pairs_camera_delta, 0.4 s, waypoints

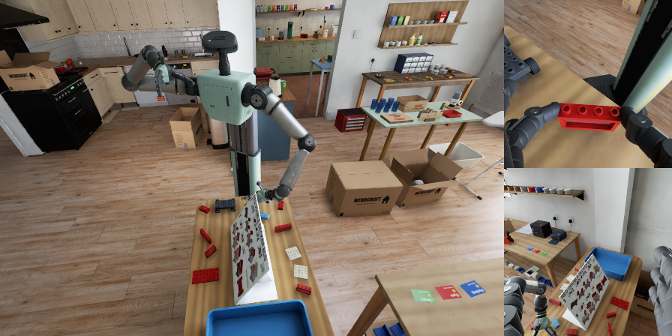R -332 -356 991, 57 69 -45, -81 37 -46, 126, tips 0 -75 145, 23 74 147, 0 74 147, -23 74 147. L 13 174 1456, -56 11 82, 71 -43 55, 57, tips 0 40 145, 23 -78 145, 0 -34 146, -23 -78 145. Base. Camera 1883, -3 -79 -61

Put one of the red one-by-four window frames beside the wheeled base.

R: position x=+0 y=+0 z=+0 | L: position x=+1 y=+15 z=+10 rotation rx=+0.7 ry=-0.9 rz=+1.1 grip=-15 thumb thumb_x=+0 thumb_y=-30 thumb_z=-8 index index_x=+0 index_y=+0 index_z=+0 middle middle_x=+0 middle_y=+42 middle_z=-17 ring ring_x=+0 ring_y=+0 ring_z=+0 | base forward=+0 left=+0 turn_left=+0.0
